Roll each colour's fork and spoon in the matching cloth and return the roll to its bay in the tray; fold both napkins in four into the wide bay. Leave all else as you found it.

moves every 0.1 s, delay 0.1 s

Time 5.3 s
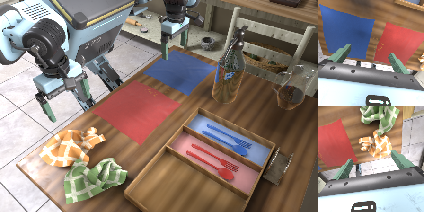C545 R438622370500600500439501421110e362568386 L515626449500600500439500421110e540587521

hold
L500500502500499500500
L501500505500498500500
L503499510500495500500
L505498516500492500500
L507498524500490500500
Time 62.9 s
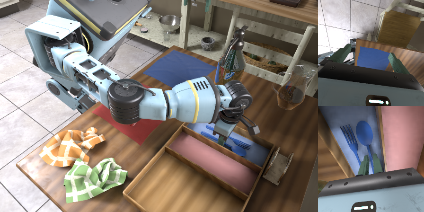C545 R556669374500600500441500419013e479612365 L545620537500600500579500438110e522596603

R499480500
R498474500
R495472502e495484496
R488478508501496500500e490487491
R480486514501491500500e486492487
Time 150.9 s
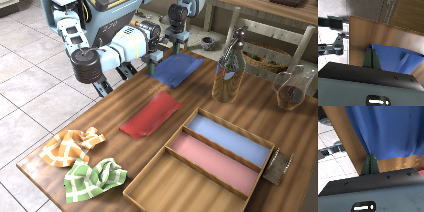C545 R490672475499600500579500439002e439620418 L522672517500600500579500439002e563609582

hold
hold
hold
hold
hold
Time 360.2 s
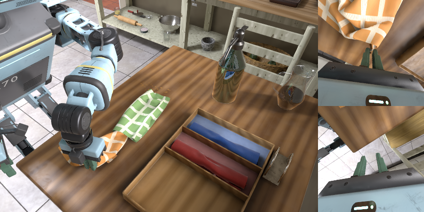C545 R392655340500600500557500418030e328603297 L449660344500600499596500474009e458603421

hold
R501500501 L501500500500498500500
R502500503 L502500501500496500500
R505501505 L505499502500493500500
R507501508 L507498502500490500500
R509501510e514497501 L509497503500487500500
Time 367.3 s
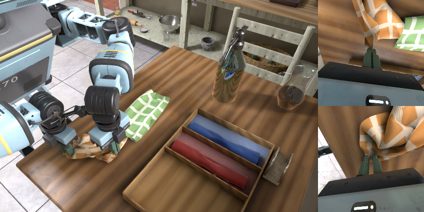C545 R422672366500600500586500449012e369610310 L466655355501600500560500580002e467599432

R500503500500500500497
hold
R499503500500500501495
hold
hold
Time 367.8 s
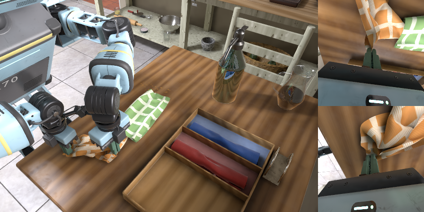C545 R422672366500600500586500449002e369610310 L466655355500600500560500580002e467599432

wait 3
R499500499500499500500 L501499501500499500500
R499498498500497500500 L501498501500497500500
R499492497500495500500 L501496502500494500500
R499486496500492501500 L501494504500492500500
R500482495500490501500 L502491507500489501500
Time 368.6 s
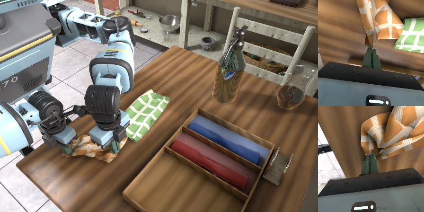C545 R422670365500600500588500453002e369610309 L467655355500600500556500583002e468599433

R500480494500487500500 L502490508500487501500
R501479492500486500500 L501489508500487500500
R501480491500485500500 L501487509500487500500e504488509
R502481491500485500500 L501487510500487500500
R503481491500485500500 L501487510500487500500
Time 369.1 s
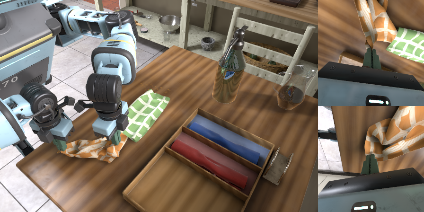C545 R422659361500600500597500476001e366604308 L467649360500600500536500593002e470595437

R502482491500485501500 L501487510500487500500
R502481491500484500500e496489499 L501487510500487500500
R502481491500484500500e496489499 L501487510501486500500
R502482490500485500500e496491499 L501487510501487500500
R503482491500485500500 L501487510500487500500
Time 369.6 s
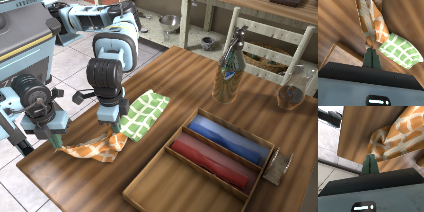C545 R423649357500600500600500505001e364599307 L468642365500600500511500599002e472589442

R504481491500485500500 L501487510500487500500
R505480492500485500500 L500487511500487500500
R506481493500485500500 L499487511500486500500
R507480493500485500500 L498488510500486500500
R508479493500485500500 L498487510500487500500
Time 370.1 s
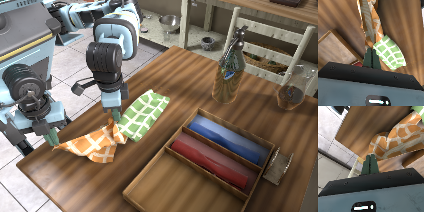C545 R426638352500600500594500534001e364595308 L468634371500600500485500599002e473585448

R508479493500484500500 L498487511500487501500
R508480494499484500500 L498487511500487501500
R509479494499485500500e505487506 L498487511500486500500
R509479493500485500500e503483506 L497487510500486500500
R508480493500485500500e503481507 L498487510500487500500
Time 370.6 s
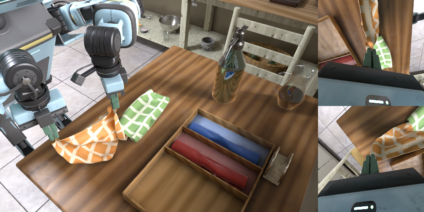C545 R430627348500600499580500560001e366590310 L467627377500600500460500592002e474581454

R508481494500486500500e503483507 L498488510500488500500
R507484495500488500500e503488506 L498491508501489500500
R506487496500490500500e502490505 L499492506501491500500
R503491497500494500500e501491504 L499495505500494500500
R502494498500497500500e500492503 L500496503500497500500
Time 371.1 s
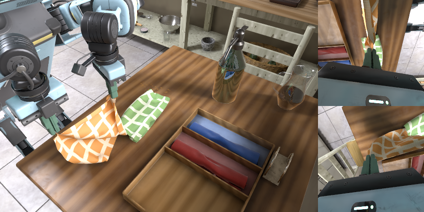C545 R434617345500600500563500578001e367582313 L466621382500600500441500581002e474577458

R501498499500498500500e498495501 L500498501500499500500
hold
hold
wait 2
R500499501 L500499501
R501499502 L500498502500499500500
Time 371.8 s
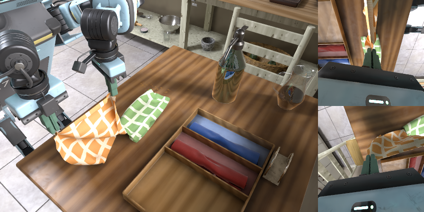C545 R435616345500600500560500580001e367580314 L466620383500600500438500579002e474576459

R502498503 L501497504
R502497504 L502495506500498500500
R503495507 L503493508500497500500
R503495509 L503492509500497500500
R504495509 L503491511500497500500
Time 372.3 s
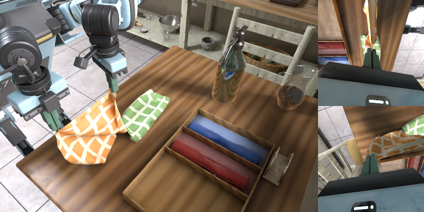C545 R436614347500600500560500580001e368579315 L466618385500600500436500577002e474575461

R504494509 L503490511500496500500
R504494509 L504490511500496500500
R503494509 L503491510500497500500
R503495507 L502492508500497500500
R502497505 L502494506
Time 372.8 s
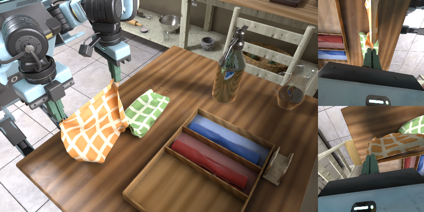C545 R438611352500600500560500580001e372577319 L468613391500600499431501573002e475573467

R501498504 L502496504501499500500
R501498502 L501498503501499500500
L500499501500499500500
hold
hold
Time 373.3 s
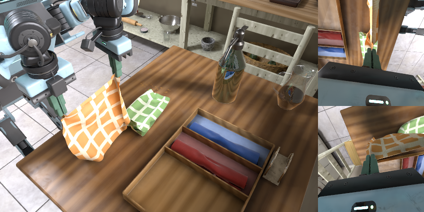C545 R439610354500600500560500580001e373576320 L469611393500600500429500571002e475572468

hold
hold
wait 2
R498500501500501500500 L500501500500501500500
R496500502500502500500 L499502500
R493499504500503500500 L498503499500502500500
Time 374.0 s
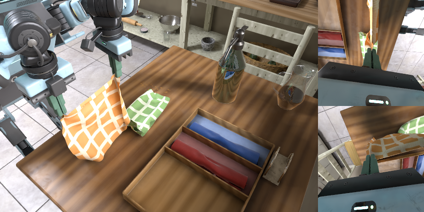C545 R438610354500600500561500579001e373576320 L469611393500600500430500571002e475572468

R489498506500505500500 L497504499500503500500
R485498507500507500500e490493496 L495505498500504500500
R483499508500508500500 L495506497500505500500
R486501505500508500500 L496508496500505500500
R492505501500506500500 L498510494500504500500
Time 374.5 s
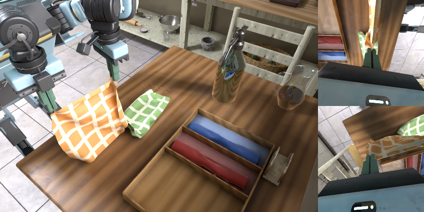C545 R431609357500600500570500571001e368574318 L466614392500600500435500576002e475573468

R499511494 L502512491
R504516489500501501500 L505514490
R507517487500500501500 L507514489
R509516487500499500500 L508513489
R510515487 L508512490500499500500
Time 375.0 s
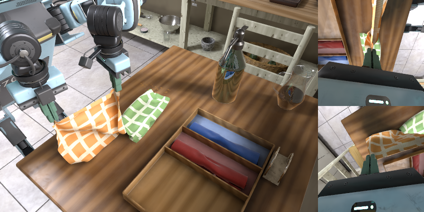C545 R432616353499600500573501568001e367578315 L468621387500600500437500578002e476577464

R511515488500499500500 L509511490
R511515488500498500500 L509511490500499499500
R511515488 L509512490
R511515487499498500500e502505500 L509512490500499500500
R511515487 L509512490500499500500
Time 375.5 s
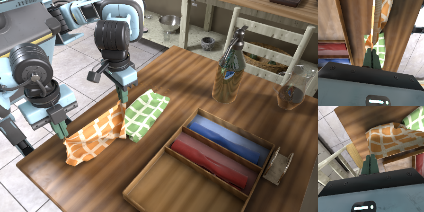C545 R438625346500600500571500570001e369584314 L473627381500600500436500577002e476580458

R511515488500499500500 L509511490500499500500
R511515488500498500500 L510511490500498500500
R511515487 L510512490
R512515487500499500500 L510513490500498500500e497503491
R512514488500499500500 L511513490e497504490
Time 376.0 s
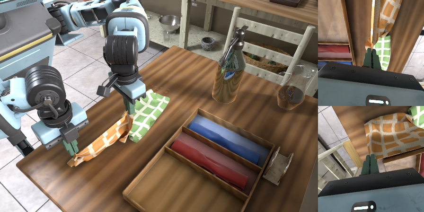C545 R445633339499600500569501572001e372588315 L479634375500600500434500575002e475584453

R511515489500498500500 L511512490500498499500
R511515488 L511513490
R512515488499499499500 L510513489500498500500
R512514488499499499500 L510513489
R511513489500498500500 L510513490500498500500
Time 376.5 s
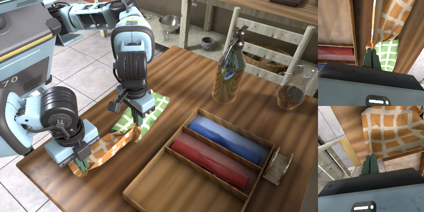C545 R451641333500600500567500574001e376593316 L484641369500600500431500572002e473588446

R509512490 L509510492
R507510492 L507508494
R504506495 L505505496499499499500
R503503497 L503503497
Re500498501 L501502499
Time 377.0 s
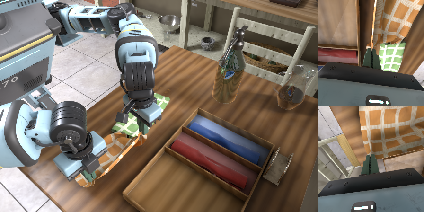C545 R455646329500600500566500575001e379597318 L488646365500600499429501571002e472592441

R500501499
hold
hold
hold
R500498500 L500498500501501500500
R500497500500499500500 L499497501501503500500
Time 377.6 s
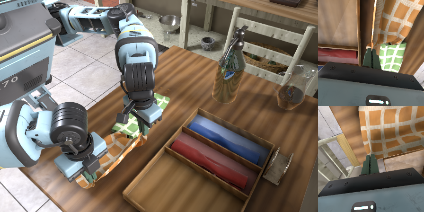C545 R456647328500600500566500575001e379596318 L489646365500600499429501571002e472592441

R499494501 L498495502500505500500
R498490502 L498492503500508500500
R498487502 L497488504500511500500
R498485502500499500500 L495486504500513500500
R498483502 L495486505500514500500
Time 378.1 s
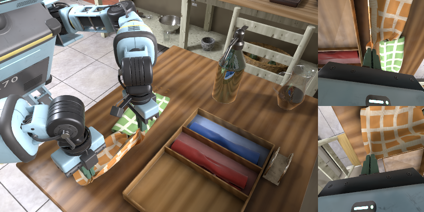C545 R455642329500600500565500576001e379594318 L487641367500600500441500581002e472590442

R498483503 L495486505500515500500
R498483503500499500500e499489502 L496485505500515500500
R497483503e499487502 L495485505500515500500
R497483502499499500500 L495485505500514500500
R497483502 L495486505501514500500
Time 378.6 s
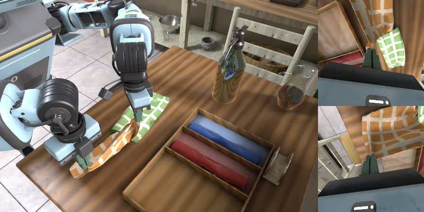C545 R454632331500600500564500577001e378589319 L484633369500600499466501594002e473586446

R497484503500499501500 L495487505501515500500
R497484504 L495486506500515500500
R498483504500499500500 L494486507500515501500
R497483504500498500500 L494487506500515501500
R497484504 L494488506500515500500
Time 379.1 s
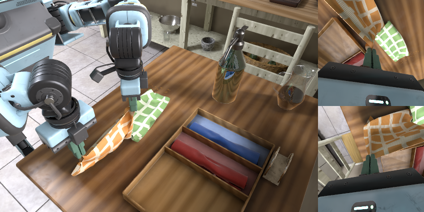C545 R452623332500600500562500578001e378585320 L481626372500600500494500600002e473583448

R497484504500499500500 L494487507500515500500
R497484504 L494487506500514500500
R497485504500499500500 L494489506500513500500
R498487503 L495490505501511500500
R499490502 L497492504501509500500
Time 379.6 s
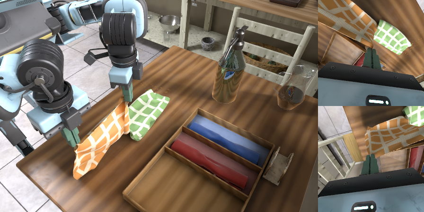C545 R451614335500600500561500579001e378581322 L478619376500600500521501598002e473580452

R499494501 L498495503500506500500
R499496501 L499497502500504500500
Re498496501
hold
hold
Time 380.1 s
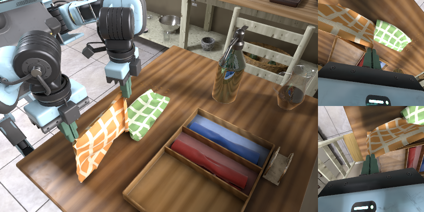C545 R450612335500600500561500579001e377579323 L477617377500600500529500596002e473579452

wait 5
R499499501 L499499501
R498496502 L498497502
R497492504 L498495504
R495490506 L496493506
R492489509 L494492508
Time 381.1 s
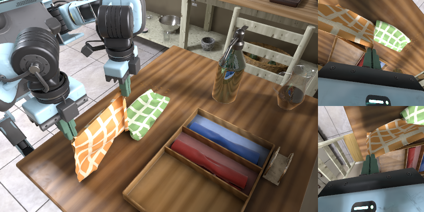C545 R449610336500600500561500579001e377578323 L476616378500600500529500596002e473578453

R489489511 L492493509
R486492514500501500500 L491495509
R484496515500502500500 L490497510
R483499516e489495494 L489498510
R483499516500502501500 L489499510
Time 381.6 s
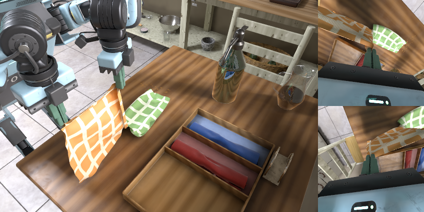C545 R443605343500600500562500579001e373575321 L472613382500600500529500596002e474577458

R482499516500502501500 L489499510
R483499516500502500500 L490499510
R484500514500502500500 L491500509
R487501512501502500500 L492500507
R496505504 L497502502
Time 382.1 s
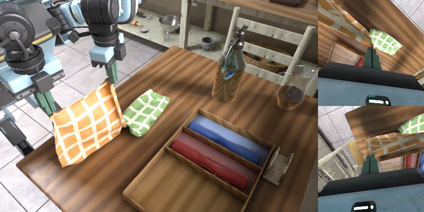C545 R433605352500600499565501576001e368574318 L466612388500600500529500596002e475576462

R504509494 L503505497
R510512488e503503500 L507508493
R513513486 L509509490
R514512485 L510508489
R514512484 L511508489
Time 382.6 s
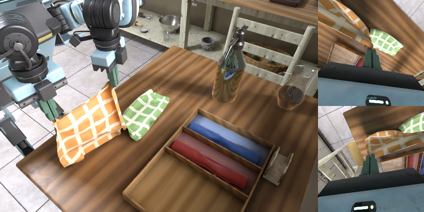C545 R435610349500600500566500575001e369576317 L468615386500600500529500596002e475578461

R515511485499499500500 L512508488
R516510485499498500500 L513509488e498503491
R515510485500498500500 L513509488e497502490
R515510484500498500500 L514509487
R515511485 L513510487
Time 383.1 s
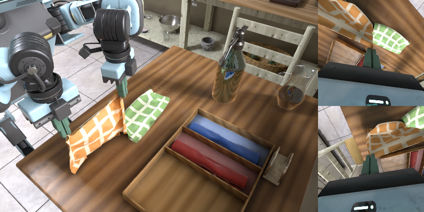C545 R444616341500600500564500577001e373580318 L474620379500600500529500596002e474580455

R514513486499499500500 L512511489
R513515488 L512513490
R513516489500499500500e507506504 L512513490
R512517488500499500500 L511513490
R512516488 L511514490
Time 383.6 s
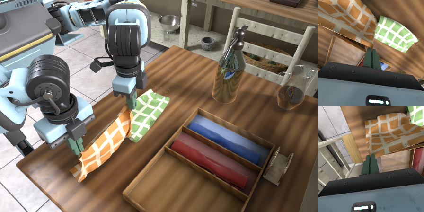C545 R452623333499600500562500578001e378585320 L481626373499600500529500596002e473584449

R512517488500498500500 L511514490
R512516488 L511514490
R512517489 L511514490
R512518490499500499500 L511515491
R511519490 L511516491
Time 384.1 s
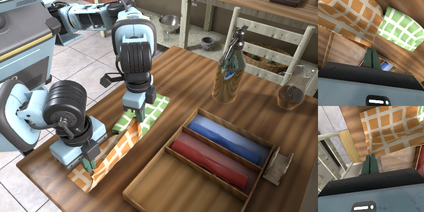C545 R459633327499600500561500580001e383590324 L487634367500600500529500596002e471588442

R511519490 L511516492
R511518491 L511516492
R510517492 L510516492
R508514492 L508513493
R506512494 L506510495
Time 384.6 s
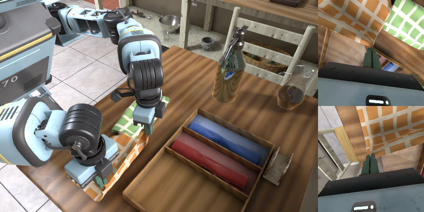C545 R465643322500600500561500580001e388596328 L493643362500600500529500596002e469594435

R505508496 L504507497
R503505497 L503504498
hold
hold
L500500500
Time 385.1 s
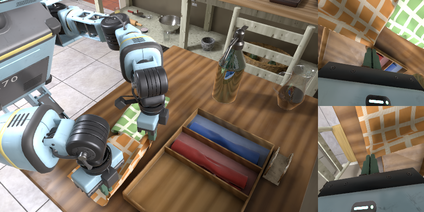C545 R467647320500600500561500580001e391598331 L495646360500600500529500596002e467596432

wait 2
R499500501 L499500501
R497500502499500499500 L498500502500501499500
R495500504498500498500e486495486 L496500504499501498500
R492501505497500497500 L493501506498501498500
R489501508496499496500 L491501507498502497500
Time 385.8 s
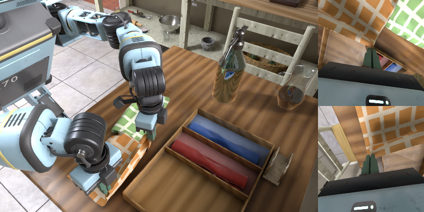C545 R466647321502600498561500580001e388597327 L494646361501600499530501595002e469596435

R487500510496500494500 L490500508497503496500
R485501511496500494500 L488500510497503496500
R485501511495500494500 L487501510497503496500
R485502511495500493500 L487502510497503496500
R486503511495500493500 L487503510497502495500
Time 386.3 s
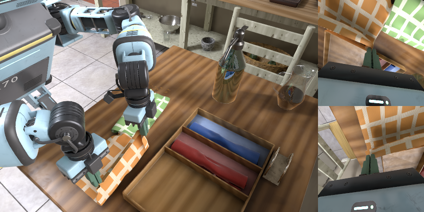C545 R459647326512599490560501580001e376596316 L488647366508599493534504594002e475594446

R486505510494500493500 L487504510496502494500
R487507510493500492500e483496490 L487506510496503493500
R487508510493500491500 L487507510496503493500
R487508510494500491500 L487507510496503493500
R487509510494500492500 L487507510496503493500
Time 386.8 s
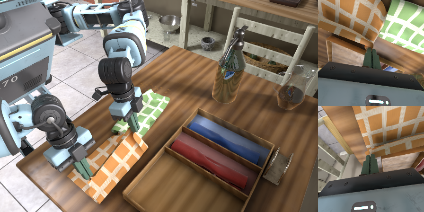C545 R451650332528594478561501580001e367594310 L481649371520597485540506592002e479592456

R487509509493500492500 L488507509496503493500e503497513
R488510509493500491500 L488509509496503493500e502498509
R489511508493500491500 L489511509496503493500e502500508
R490513508493499492500 L489511508496503493500
R490514507493500492500 L490512508496503492500
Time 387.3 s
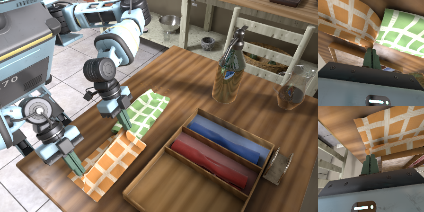C545 R444656337543584467561500579001e362597307 L474654376532592476546508589002e480592462

R491513507494500492500 L491512507497503493500
R491513506494500493500 L492511506497503494500
R493511505495500494500 L493510505498503495500
R495510504497500496500 L495509504499502496500
R497507502498500498500 L497506503
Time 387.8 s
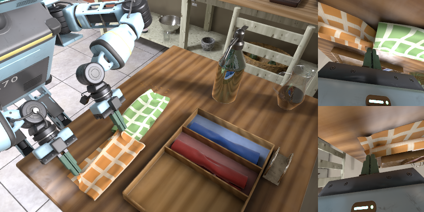C545 R439663341554573459560500580001e362603306 L469660380541585468552507585002e481594464

R498504501499500499500 L499504502500501499500
L500502501500501499500
hold
hold
hold
R499500500 L499500500
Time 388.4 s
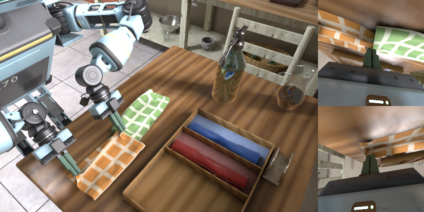C545 R438665342556571457560500580001e363604306 L468662381543584467553506585002e481596464

R499500501 L499499501
R497500502 L498499502
R496500503 L498500502
R494500504 L497500502
R493500505 L496499503
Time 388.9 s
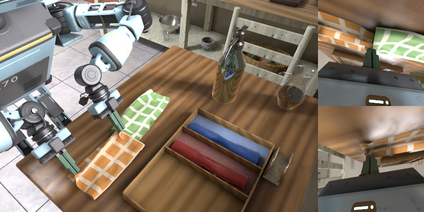C545 R437665343556571457560500580001e362604306 L467662382543584467553506584002e481596464

R493499505 L496499503
R493499506e501496500 L496500504
R493500505 L496500504e500496500
R494502505 L497500503
R497505503 L498503501
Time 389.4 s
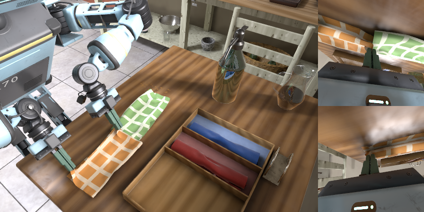C545 R433664346556571457560500580001e363604306 L465662383543584467553506585002e481595465

R499508500 L499507500
R502508498 L502506499
R504506496 L503504498
R504505497 L504503497
R503504497 L503502497
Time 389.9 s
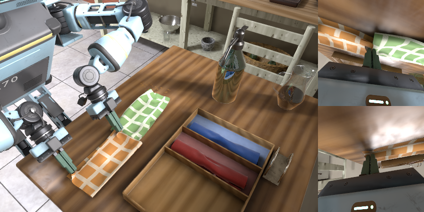C545 R434668345556571457560500580001e363606306 L465665383543584467553506585002e481596464

R502503498 L502502499
R501503498 L501501500
hold
hold
hold
R500500500500500500514 L500500500500500500514
